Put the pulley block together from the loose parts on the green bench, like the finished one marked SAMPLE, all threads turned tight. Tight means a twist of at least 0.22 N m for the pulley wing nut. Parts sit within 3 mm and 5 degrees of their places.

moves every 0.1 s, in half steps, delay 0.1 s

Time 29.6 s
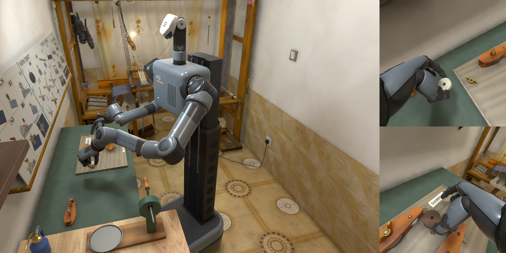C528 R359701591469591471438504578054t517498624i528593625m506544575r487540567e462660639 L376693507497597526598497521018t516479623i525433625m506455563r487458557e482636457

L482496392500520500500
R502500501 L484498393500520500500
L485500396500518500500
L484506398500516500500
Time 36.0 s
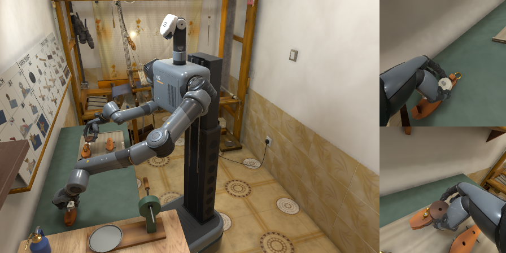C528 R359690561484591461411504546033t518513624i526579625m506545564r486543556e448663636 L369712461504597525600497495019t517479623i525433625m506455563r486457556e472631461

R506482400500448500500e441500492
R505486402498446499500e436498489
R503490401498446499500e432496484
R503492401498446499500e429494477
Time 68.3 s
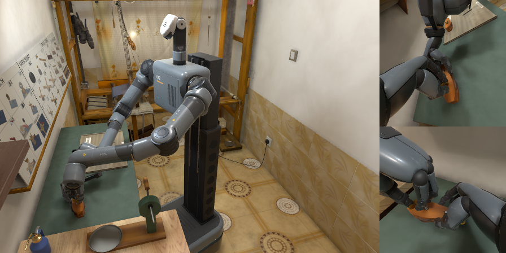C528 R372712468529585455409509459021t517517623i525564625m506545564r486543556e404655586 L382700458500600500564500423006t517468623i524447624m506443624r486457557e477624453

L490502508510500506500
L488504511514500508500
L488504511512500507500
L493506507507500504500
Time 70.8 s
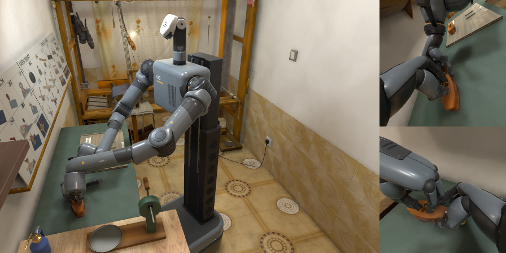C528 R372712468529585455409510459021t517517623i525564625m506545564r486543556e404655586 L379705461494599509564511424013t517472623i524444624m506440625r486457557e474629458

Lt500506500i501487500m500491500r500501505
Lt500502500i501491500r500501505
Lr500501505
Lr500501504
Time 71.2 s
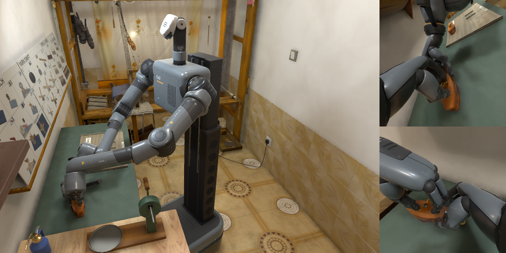C528 R372712468529585455409510459021t517517623i525564625m506545564r486543556e404655586 L379705461494599509564511424028t517476623i525432624m506431624r487458563e474629458

Lr500501504
L500496500
L500486500
L502476497
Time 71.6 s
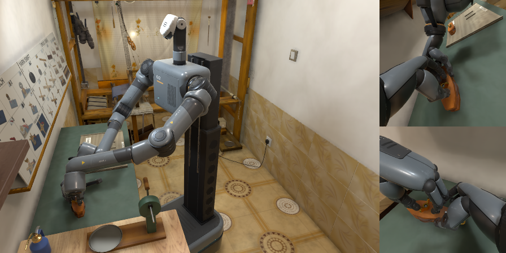C528 R372712468529585455409510459021t517517623i525564625m506545564r486543556e404655586 L379703461494599509564511424027t517475623i525432624m506431625r487459567e475628457

L505470492500498500500e515482479
L511474483498494499500
L519486474496490495500
L525494468494488494500
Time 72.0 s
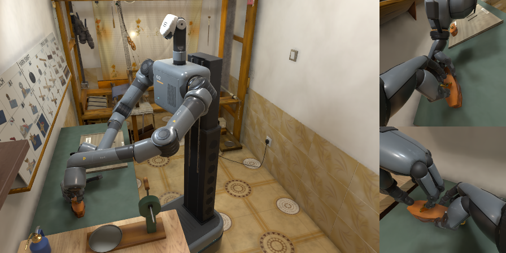C528 R372712468529585455409510459021t517517623i525564625m506545564r486543556e404655586 L381698457495600507567509426027t517475623i525432624m506431625r487459567e479625452

L527496465494486494500
L525498464494486494500
L524498465493486496500
L521500471493490496500
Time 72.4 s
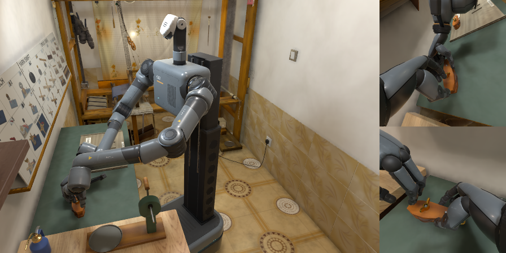C528 R372712468529585455409510459021t517517623i525564625m506545564r486543556e404655586 L387698449498600502575502434027t517475623i525432624m506431625r487459567e486623448

L517500477495494497500
L508500486
hold
hold
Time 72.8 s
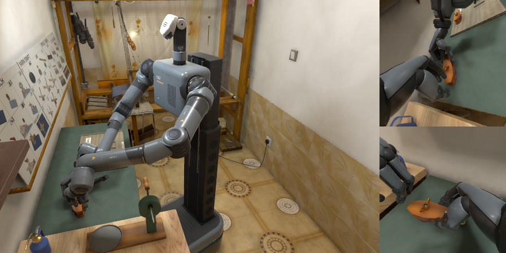C528 R372712468529585455409510459021t517517623i525564625m506545564r486543556e404655586 L389698446500600500577500436027t517475623i525432624m506431625r487459567e488622447

L500500500
hold
Lt500501501i500498501m500501500
Lt500509502i501489503m500508496
Lt500522501i502478502m500521478
Lt501529499i503470499m500523462
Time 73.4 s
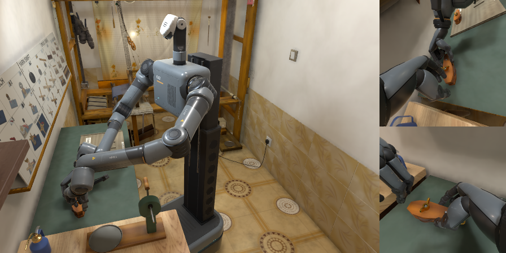C528 R372712468529585455409510459021t516517623i525564625m506545564r486543556e404655586 L389698446500600500577500436033t517481625i526425627m506436622r487459567e488622447

Lt500527497i502475497m500513461
Lt500518497i501485497m500504473
Lm500501488
Lm500501495
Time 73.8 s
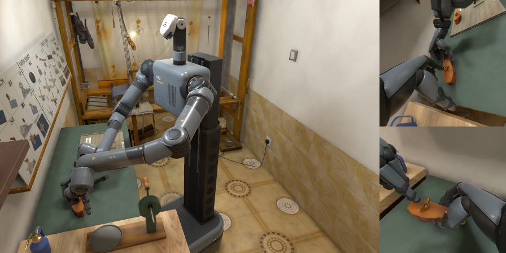C528 R372712468529585455409510459021t516517623i525564625m506545564r486543556e404655586 L389698446500600500577500436069t517511622i529396624m506455578r487459567e488622447

hold
Rt505530493i498472487 Lt500495501i499509501
Rt505532492i498470486 Lt500490501i498515501
Rt505532491i497469485 Lt500489501i499514500
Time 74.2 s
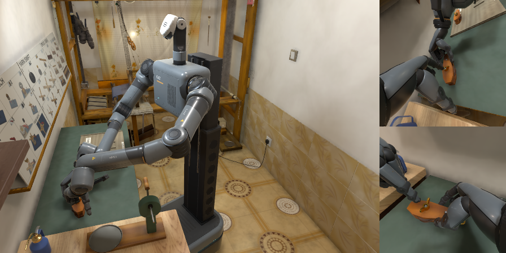C528 R372712468529585455409510459021t516517624i525564625m506545564r486543556e404655586 L389698446500600500577500436061t517508623i528404625m506456575r487459567e488622447

Lt500487501i500505500
Lt500493500i500504500
Lt500494500
Rt506532491 Lt500497500i500505500
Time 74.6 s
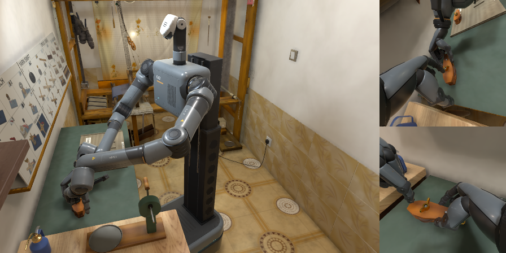C528 R372712468529585455409510459020t516517623i525564625m506545564r486543556e404655586 L389698446500600500577500436045t517496623i527412625m506456575r487459567e488622447

Lt500489500i499513500m500500498r500500498
Lt500499500i500501500m500500501r500501500
Li500497500m500500501r500500501
Lm500500501r500500501
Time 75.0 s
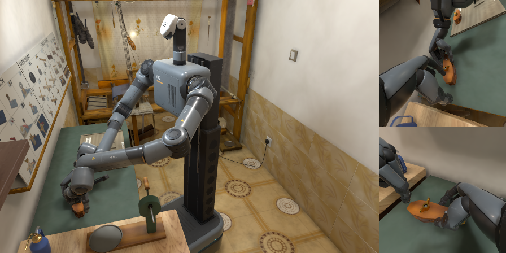C528 R372712468529585455409510459020t516517623i525564625m506545564r486543556e404655586 L389698446500600500577500436039t517492624i527416625m506456575r487460566e488622447

hold
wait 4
L500504500
L500512500
L500518500
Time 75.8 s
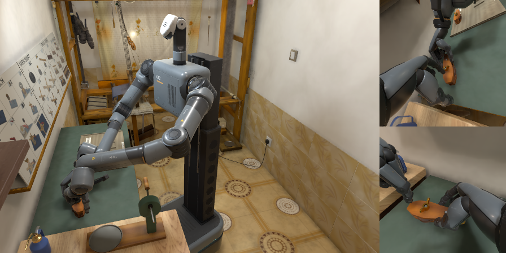C528 R372712468529585455409510459020t516517623i525564625m506545564r486543556e404655586 L389698446500600500577500436042t517494623i527414625m506456575r487460567e488623447

L500520500
L500520500e492502505
L500518500
L498512499
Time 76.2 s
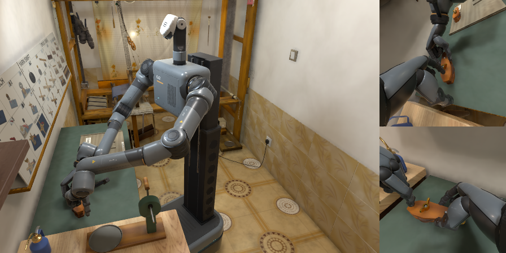C528 R372711468529585455409510459020t516517623i525564625m506545564r486543556e404655586 L389702446500600500577500436042t517494623i527414625m506456575r487460567e487624448

hold
hold
L500500500
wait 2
L493500503500498500500
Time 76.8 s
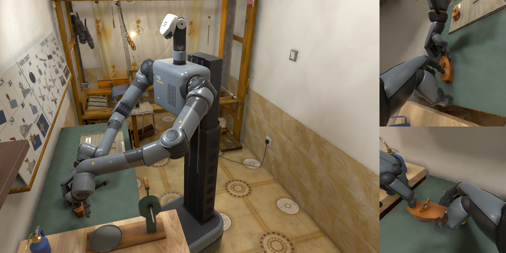C528 R372712468529585455409510459020t516517623i525564625m506545564r486543556e404655586 L389704446500600500577500436042t517494623i527414625m506456575r487460567e486624448

L485500505
L479500503
L477500500
L473500502
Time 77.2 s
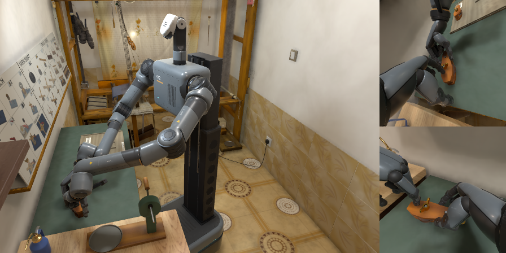C528 R372712468529585455409510459020t516517623i525564625m506545564r486543556e404655586 L385704446500600500577500436042t517494623i527414625m506456575r487460567e482624450

L470500507
L473500516
L477500526
L487500532
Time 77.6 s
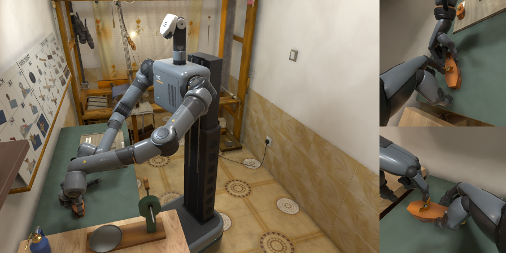C528 R372712468529585456409510459020t516517623i525564625m506545564r486543556e404655586 L380704449500600500577500436041t517494623i527416625m506456575r487460567e477625454

L497502536i500496500
L510502532
L522502525i500496500
L529500514e533492478
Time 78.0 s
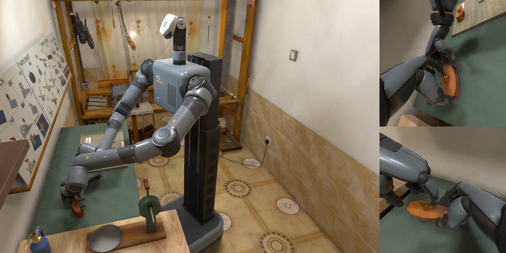C528 R372712468529585455409510459021t516517623i525563625m506545564r486543556e404655586 L381704456500600499577500437043t517494623i527413625m506456575r487460567e481625452

L534502502
L533502492
Rt507533491 L531502481501500498500i500502500
L521500471i500504500
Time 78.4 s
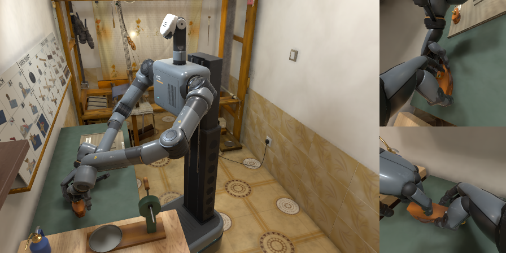C528 R372712468529585455409510459021t516517623i525563625m506545564r486543556e404655586 L388704455500600499577500437045t517494623i528409625m506456575r487460567e487624448

L511500467
L500500467i499506500
L488500466i499507500
L475500475
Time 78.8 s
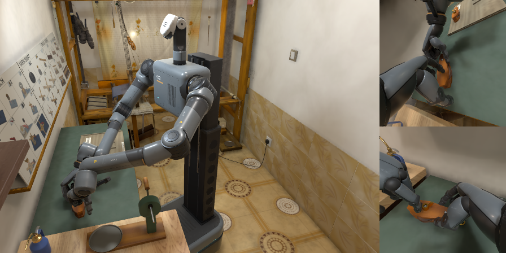C528 R372712468529585455409510459021t518517624i525564625m506545564r486543556e404655586 L389704448500600500577500436043t517494623i527412625m506456575r487460567e486624449

L469500485i500505500
L466500498
L466500509i500500501
L470500521i500498500
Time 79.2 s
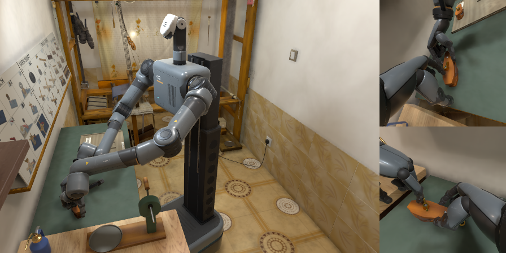C528 R372711467529585455409510459021t518517624i525564625m506545564r486543556e404655586 L382704447500600500577500436040t517494623i527419625m506456575r487460567e478625453

L478502528i500496500
L489502533i501494500
L500502538i501492500
L514502535i501491500e522494483
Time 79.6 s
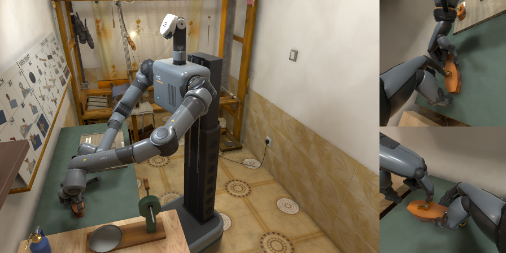C528 R372712468529585456409510459021t517517624i525563625m506545564r486543556e404655586 L380704453500600500578500437041t517494624i527417625m506456575r487460567e478625453

L525502525
L529502514i501496499
L534502502
L534502488i500501500
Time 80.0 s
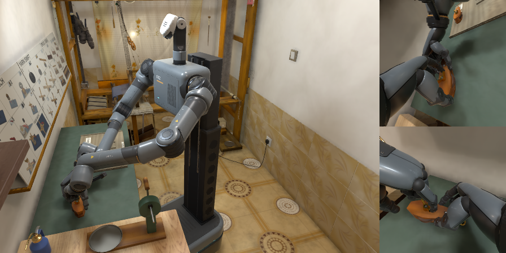C528 R372712468529585455409510459021t517517624i525563625m506545564r486543556e404655586 L386704456500600499578500437046t517494623i528408624m506456575r487460567e485624449

R498502499 L528502478
L518500471i500505501
L508500468i499507501
L500502469i499508501
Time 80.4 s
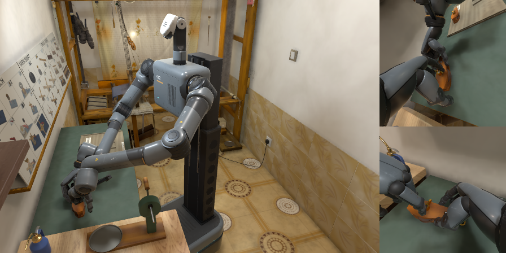C528 R372712468529585455409510459021t518517624i525563625m506545564r486543556e404655586 L390704450500600500577500437045t517494623i528409625m506456575r487460567e488624448

L493502477i499508501
Li499507500
hold
Rt504533491
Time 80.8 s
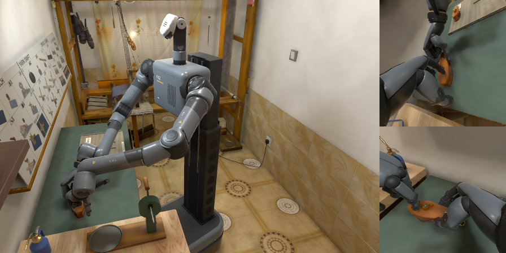C528 R372712468529585455409510459021t518517624i525563625m506545564r486543556e404655586 L389704448500600500577500436041t517494623i527417625m506456575r487460567e486625449

Li500501500
L497500498i500499500
L493500493
L485500490i500498500
L475500491i500498500
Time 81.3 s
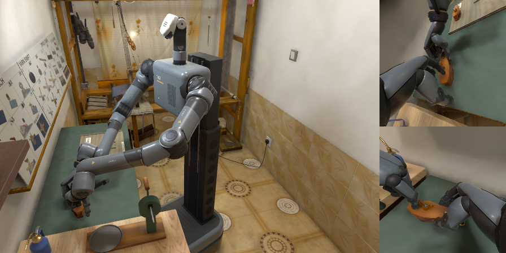C528 R372712468529585455409510459021t517517624i525563625m506545564r486543556e404655586 L388704447500600500577500436041t517494623i527416625m506456575r487460567e484625450

L467500496i500498500
L466500505i500497500
L469500516
L476502527i500496500
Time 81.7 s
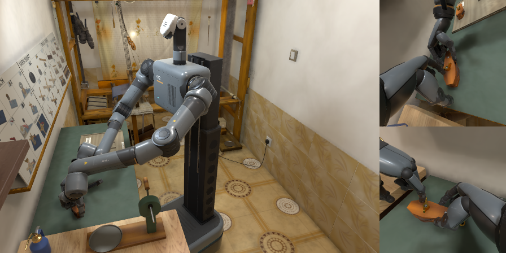C528 R372712468529585455409510459021t517517624i525563625m506545564r486543556e404655586 L381704448500600500577500436041t517494623i527416625m506456575r487460567e477625454

L484502533
L497502536i501495500e508496491
L509502534e520494484
L521502527i500496500
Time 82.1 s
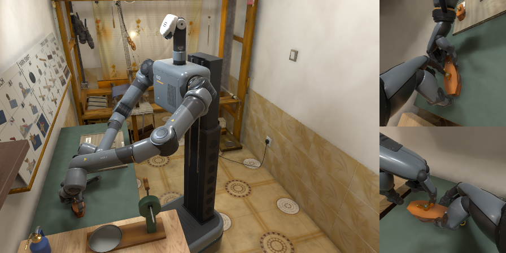C528 R372712468529585455409510459021t516517623i525563625m506545564r486543556e404655586 L380704454500600499577500437043t517494623i527413625m506456575r487460567e478625453

L530502516
L533500504
L532500494
L529502483i500502499
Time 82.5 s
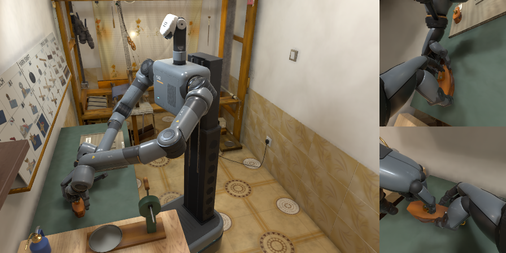C528 R372712468529585455409510459021t516517623i525563625m506545564r486543556e404655586 L386704456500600499578500437045t517494623i528409625m506456575r487460567e485624449

L523502474i500504499
L513502468i500506500
L502500466i499507500
L490500468i499507501
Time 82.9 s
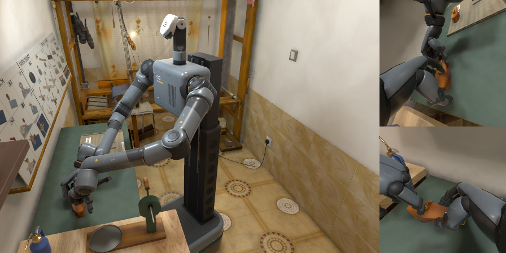C528 R372712468529585455409510459021t516517623i525563625m506545564r486543556e404655586 L390704450500600500577500437044t517494623i527410624m506456575r487460567e487624448

L479500473i499506501
L470500484
L465500495
L465500507
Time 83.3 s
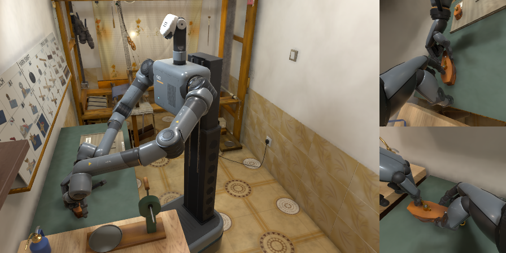C528 R372712468529585455409510459021t517517624i525563625m506545564r486543556e404655586 L383704446500600500577500436041t517494623i527418625m506456575r487460567e480625452

L469500516i500498500
L477502526i500497500
L484502533i501495500e494494501
L497502536i501494500
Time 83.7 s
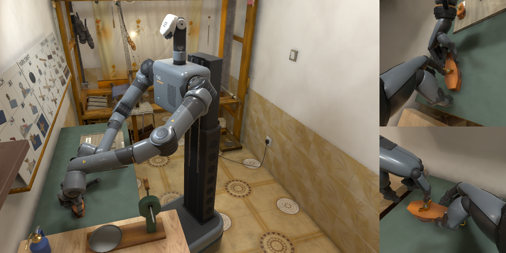C528 R372712468529585455409510459021t516517623i525563625m506545564r486543556e404655586 L379704451500600500577500437040t517494624i527418625m506456575r487460567e476625454

L509502534i501494499
L522502525
L528502515i500496499
L533500504i500498500
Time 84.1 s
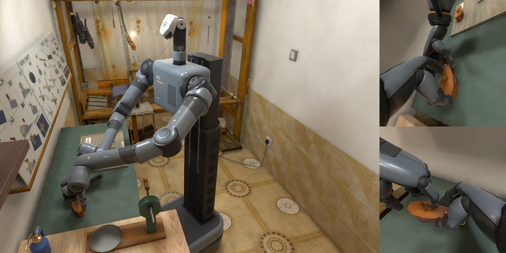C528 R372712468529585455409510459021t516517623i525563625m506545564r486543556e404655586 L383704456500600500578500437044t517494623i527411624m506456575r487460567e482624451

L535502493
L529502483i500502501
L521500473i500504501
L511500467i500506501
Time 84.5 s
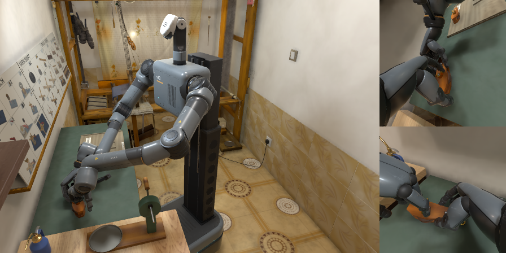C528 R372712468529585455409510459021t516517623i525563625m506545564r486543556e404655586 L389704453500600500577500437046t517494623i528408625m506456575r487460567e488624448

L502502466i499507500
L490502468i499508500
L479500473
L470498484i500504500
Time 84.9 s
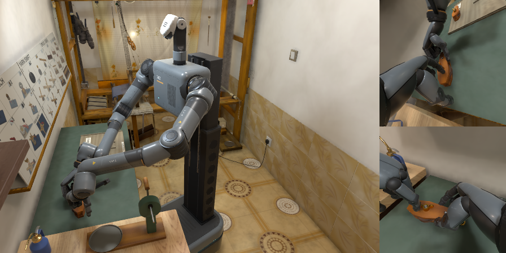C528 R372712468529585455409510459021t516517624i525563625m506545564r486543556e404655586 L388705447500600500577500436042t517494623i527415625m506456575r487460567e484625450

L465500495
L469500504
L479500508i500498500
L489500507i500497500
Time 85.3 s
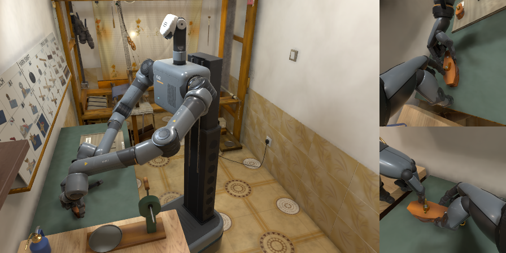C528 R372712468529585455409510459021t517517624i525563625m506545564r486543556e404655586 L382705447500600500577500436040t517494623i527419625m506456575r487460567e478625453

Li500495500
L497502501i501494500
hold
Li501494500
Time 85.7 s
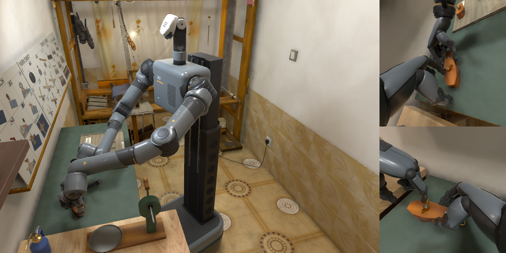C528 R372712468529585455409510459021t516517624i525563625m506545564r486543556e404655586 L382705447500600500577500437041t517494623i527416625m506456575r487460567e477625454

hold
Li501495500
Li501495500
hold
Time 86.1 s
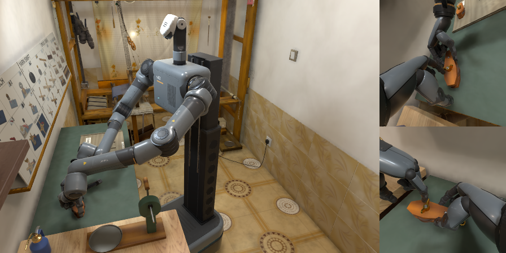C528 R372712468529585455409510459021t516517624i525563625m506545564r486543556e404655586 L381705447500600500577500437042t517494623i527414625m506456575r487460567e477625454

hold
hold
L493500507
L489500514
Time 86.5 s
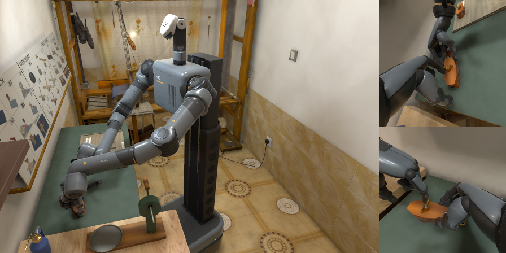C528 R372712468529585455409510459021t516517624i525563625m506545564r486543556e404655586 L381705447500600500577500437043t517494623i527414625m506456575r487460567e477625454

L488500519
L490500520
Li501494499
hold
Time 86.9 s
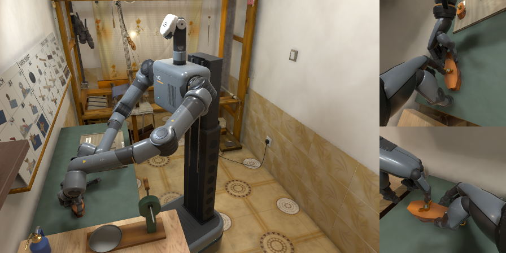C528 R371712468529585456409510459021t516517623i525563625m506545564r486543556e404655586 L380705450500600499578500437041t517494623i527416625m506456575r487460567e476625454

Li501492499
Li501491499
Rt505525495i498476490 Lt500498500i500499500
Rt502509499i499492497 L503500495500502500500t500496500i500502500
Rt500499500i500501500 L510496485500504500500t500496500i500503500e501492494
Rt500499500i500501500 L510484485500504500500t500496500e505486489
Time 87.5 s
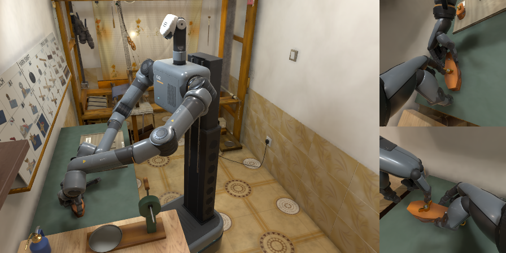C528 R371712468529585455409510459022t516516624i525565625m506545564r486543556e404655586 L380704449500600499577500436038t517491623i527418625m506456575r487460567e477625454

R501500498498500499500t500499500i500501500 L503474495503498499500t500499500i500502500
R499494502495502497500t500498500i500502500 L500478504504476500500t500490500i499511499m500500498r500500498
R495488511492502495500t501496500i501507500m500500502r500499502 L496486510507452500500t500501500i500501500m500500499r500501500
R492486524484504492500t501493500i501513500m500499506r500499505 L499492513509442501500t500493499i499506499m500500499r500500499
